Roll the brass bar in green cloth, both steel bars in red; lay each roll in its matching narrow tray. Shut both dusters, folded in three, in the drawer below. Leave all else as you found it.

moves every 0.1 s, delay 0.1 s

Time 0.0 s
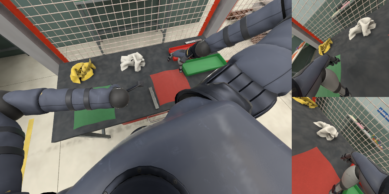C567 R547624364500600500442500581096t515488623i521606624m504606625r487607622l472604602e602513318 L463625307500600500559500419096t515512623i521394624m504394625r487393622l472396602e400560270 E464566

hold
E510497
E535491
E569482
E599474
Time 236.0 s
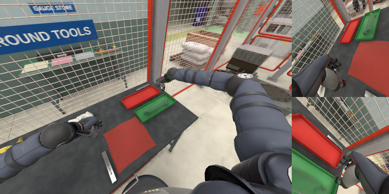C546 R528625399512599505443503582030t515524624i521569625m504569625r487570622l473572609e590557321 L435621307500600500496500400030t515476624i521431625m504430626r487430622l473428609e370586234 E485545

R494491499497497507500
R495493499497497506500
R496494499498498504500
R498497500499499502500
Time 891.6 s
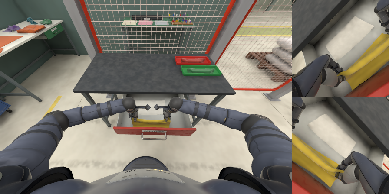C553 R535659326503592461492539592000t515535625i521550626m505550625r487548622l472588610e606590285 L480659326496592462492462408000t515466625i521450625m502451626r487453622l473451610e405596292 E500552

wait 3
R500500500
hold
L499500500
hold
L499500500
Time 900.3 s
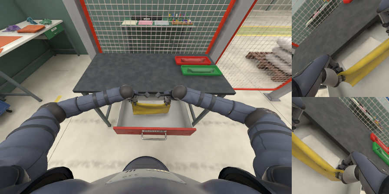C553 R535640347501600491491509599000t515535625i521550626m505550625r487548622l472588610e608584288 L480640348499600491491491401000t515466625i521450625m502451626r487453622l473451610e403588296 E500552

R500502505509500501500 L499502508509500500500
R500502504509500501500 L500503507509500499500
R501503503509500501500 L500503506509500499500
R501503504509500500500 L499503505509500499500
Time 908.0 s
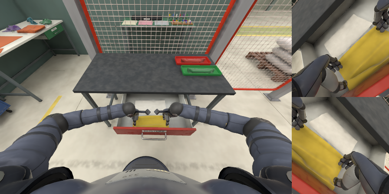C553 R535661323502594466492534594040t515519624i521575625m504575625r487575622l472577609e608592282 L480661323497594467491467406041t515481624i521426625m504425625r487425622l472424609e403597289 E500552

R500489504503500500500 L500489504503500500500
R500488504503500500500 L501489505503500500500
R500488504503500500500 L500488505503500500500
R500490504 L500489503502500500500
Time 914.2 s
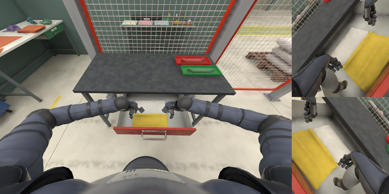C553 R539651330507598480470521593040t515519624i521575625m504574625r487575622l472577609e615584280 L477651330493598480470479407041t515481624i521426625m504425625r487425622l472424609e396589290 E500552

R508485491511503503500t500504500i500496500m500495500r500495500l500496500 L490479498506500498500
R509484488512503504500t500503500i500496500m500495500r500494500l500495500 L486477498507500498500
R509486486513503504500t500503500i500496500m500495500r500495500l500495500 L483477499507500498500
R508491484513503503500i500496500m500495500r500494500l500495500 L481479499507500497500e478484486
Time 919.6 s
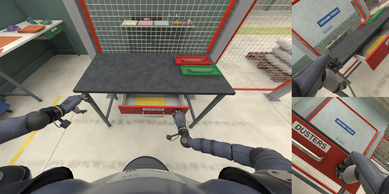C553 R552668344494564576495423564000t514539623i522548625m504547624r487551622l472553610e610606259 L411620327512593536471538412041t515481624i521426625m504425625r487425622l472424609e360545231 E500552

R500500530502500500500
R500500528503500500500
R500500526503500500500
R500500524502500500500
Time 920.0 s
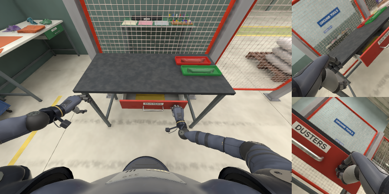C553 R552668356494561579495421561000t514539623i522548625m504547624r487551622l472553610e605608264 L411620327512593536471538412041t515481624i521426625m504425625r487425622l472424609e360545231 E500552

R500500522502500500500
R500500519
R500500516501500500500
R500500514
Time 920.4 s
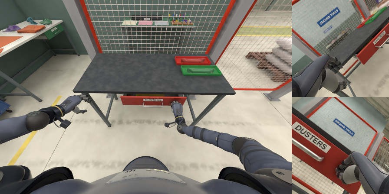C553 R552668364494559580495419559000t514539623i522548625m504547624r487551622l472553610e602609269 L411620327512593536471538412041t515481624i521426625m504425625r487425622l472424609e360545231 E500552

R500500513501500500500
R500500511
R500500510
R500500508
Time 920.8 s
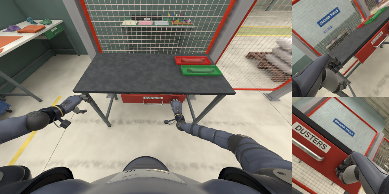C553 R552668368494558581495419558000t514539623i522548625m504547624r487551622l472553610e599609271 L411620327512593536471538412041t515481624i521426625m504425625r487425622l472424609e360545231 E500552

R500500505
hold
R500501500
Ri500502500
R500500500501499500500
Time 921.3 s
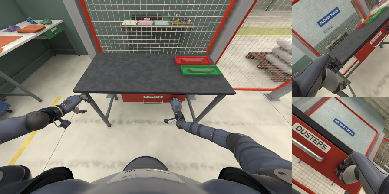C553 R552668370494558581495419558000t514539623i522548625m504549625r487551622l472553610e598609272 L412620327512593536471538412041t515481624i521426625m504425625r487425622l472424609e360545231 E500552

hold
R500500500500500500500
hold
hold
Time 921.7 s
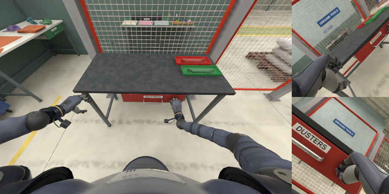C553 R552668370493558581495418557000t514539623i522548625m504549625r487551622l472553610e598609272 L412620327512593536471538412041t515481624i521426625m504425625r487425622l472424609e360545231 E500552

hold
R500500502
R500500503
R500500504
R500500505
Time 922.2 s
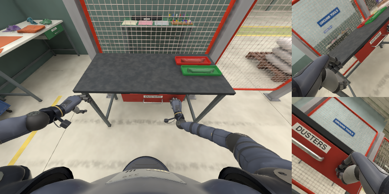C553 R552668371493558581495418557000t514539623i522548625m504549625r487551622l472553610e598609272 L412620327512593536471538412041t515481624i521426625m504425625r487425622l472424609e360545231 E500552

R500500505
R500500504
R500500504
R500499504
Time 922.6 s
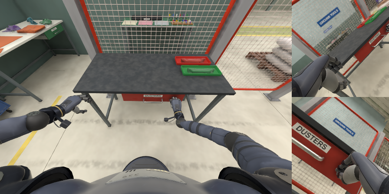C553 R552668373493558581495418558000t514539623i522548625m504548624r487551622l472553610e596609274 L412620327512593536471538412041t515481624i521426625m504425625r487425622l472424609e360545231 E500552

R500500505
R500500506
hold
Rr500501500
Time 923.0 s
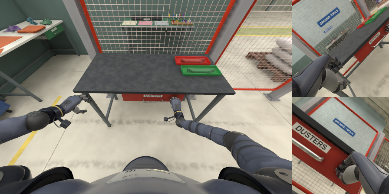C553 R552668374493557582495418557000t514539623i521548625m504546623r487550621l472553610e596609274 L411620327512593536471538412041t515481624i521426625m504425625r487425622l472424609e360545231 E500552

hold
R501501505
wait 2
R501501503
R501500500e503497502
R500500497499500500500
R500500494499500500500
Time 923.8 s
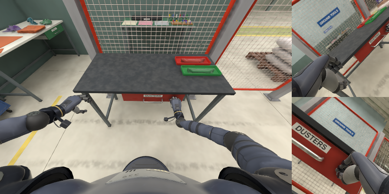C553 R552668374493558582495418557000t514539623i521548625m504547624r487550621l472553610e597609274 L412620327512593536471538412041t515481624i521426625m504425625r487425622l472424609e360545231 E500552

R500500491
R500499490499500500500t501503499
R500499492499500500500
R500500495
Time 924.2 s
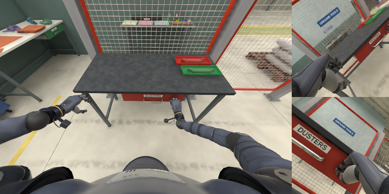C553 R552667370494559581495419558000t514539623i522548625m504549625r487551621l472553610e599608272 L412620327512593536471538412041t515481624i521426625m504425625r487425622l472424609e360545231 E500552

R500501497
hold
hold
hold
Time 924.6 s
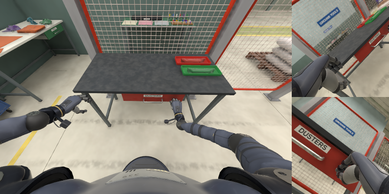C553 R552667369494559581495419559000t514539623i522548625m504549625r487551621l472553610e600608271 L412620327512593536471538412041t515481624i521426625m504425625r487425622l472424609e360545231 E500552

R501498493498499500500t500499501i501507502m500505502r500505501l499504501 Lt500509500i500491500m500491500r500491500l501490500
R501496486496499500500t500480503i502526505m499523504r499518504l496516503 Lt500517500i500483500m500483500r500485500l500483498
R503494482496499499500t500462502i501545503m499542502r499538502l498535500 Lt500523500i500477500m500477500r501483501l500479496
R503491479496498499500t501457500i501546500m500543499r500540500l500538496 Lr500484500
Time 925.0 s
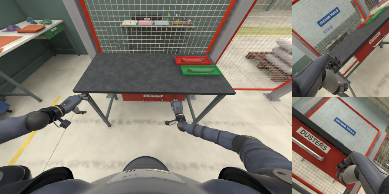C553 R553666364493562578494422562016t514530625i523561628m504562628r487561624l470563612e603607269 L411620327512593536471538412063t515492624i521414626m504414625r487415622l472411608e360545231 E500552

R504490478495498500500i498530497 Lr500488499
R504489479494498500500t501486498i498514497m501513497r501513498l503512496 Lt500503500r500493499l500498499
R505487480495498499500i499504498r501507498l502507497
R505486480495498499500i500502499e520482492
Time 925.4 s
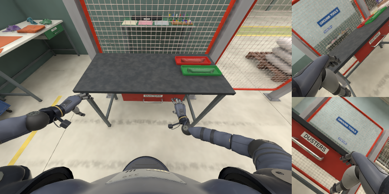C553 R555661353491569572491427568090t515494624i521600626m504599625r487597623l472596607e614600262 L411620327512593536471538412089t515506624i521401625m504401625r488400622l472401605e360545231 E500552

R506485481493498500500i500500499r500503499
R506483482492498499500t500501500i499500500
R506481482492498499500
R507479483492498499500
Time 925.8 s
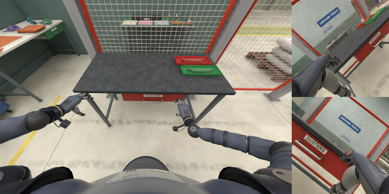C553 R557654345490577564488436576090t515494624i521600626m504599625r487600622l472599605e623590258 L412620327512593536471538412089t515506624i521401625m504401625r488400622l472401605e360545231 E500552

R509476483492498498500
R509475483491498498500
R510473485491498499500
R510472485492498499500
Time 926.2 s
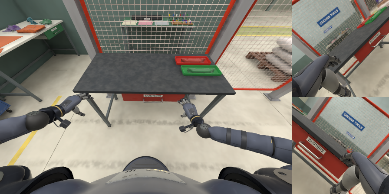C553 R561643337491585552484447583090t515495624i521600626m504599625r487600622l472599605e630577253 L411620327512593536471538412089t515506624i521401625m504401625r488400622l472400605e360545231 E500552

R508475488493498499500
R506482491495498499500
R504490496497499500500
hold
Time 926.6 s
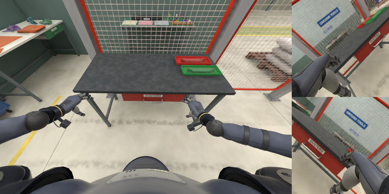C553 R564635332490589545482454587090t515495624i521600626m504599625r487600622l472599605e634568250 L412620327512593536471538412089t515506624i521401625m504401625r488400622l472400605e360545231 E500552

hold
hold
hold
hold
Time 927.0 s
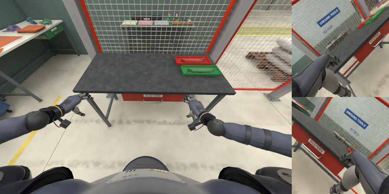C553 R564635332490589545482454587090t515495624i521600626m504599625r487600622l472599605e634568249 L412620327512593536471538412089t515506624i521401625m504401625r488400622l472400605e360545231 E500552

hold
hold
hold
hold
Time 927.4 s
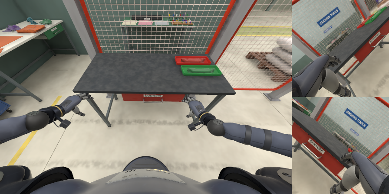C553 R564635332490589545482454587090t515495624i521600626m504599625r487600622l472599605e634568250 L411620327512593536471538412089t515506624i521401625m504401625r488400622l472400605e360545231 E500552

done
